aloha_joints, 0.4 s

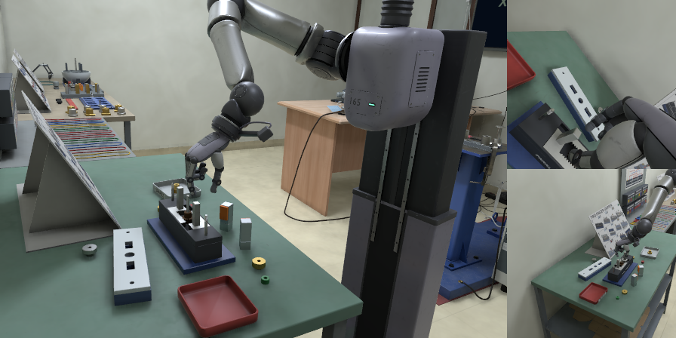R joints 122 36 36 125 48 55 -67, 469 -107 138, 0 0 -100, 99 -16 0, 18, tips 13 18 104, 13 61 106, 5 36 62, -8 34 56. Torso joints 826. Base. Camera 886 547 436, -61 -73 -31, -78 63 5
[2.125, 0.633, 0.635, 2.174, 0.838, 0.959, -1.161, 0.22, 0.013, 0.018, 0.104, 0.013, 0.061, 0.106, 0.005, 0.036, 0.062, -0.008, 0.034, 0.056, 0.826, 0.000, 0.000, 0.000]

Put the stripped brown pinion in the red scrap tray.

[2.167, 0.759, 0.535, 2.152, 0.786, 0.872, -1.263, 0.22, 0.012, 0.018, 0.105, 0.012, 0.060, 0.106, 0.004, 0.036, 0.062, -0.008, 0.034, 0.056, 0.827, 0.000, 0.000, 0.000]
